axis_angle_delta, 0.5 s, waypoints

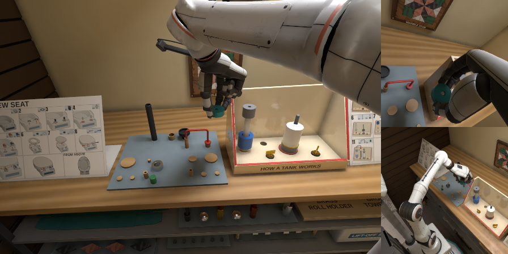R 537 137 242, 1 0 -100, 77 -63 0, 43, tips 22 34 176, 34 98 177, 9 99 178, -14 61 80, -31 59 72. Base. Camera -14 215 531, 84 1 -54, -2 -100 -5

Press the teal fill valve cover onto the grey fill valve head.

position: 2.6 -10.4 2.6; rotation: -0.07 0.09 -0.99 8.9; gripper: 2.9; thumb: 0.3 4.2 -1.4; index: -0.3 -2.1 -0.6; middle: -0.1 -2.4 -0.9; ring: 0.0 0.0 0.0; little: 0.1 0.0 0.0
base: 0.0 0.0 0.0
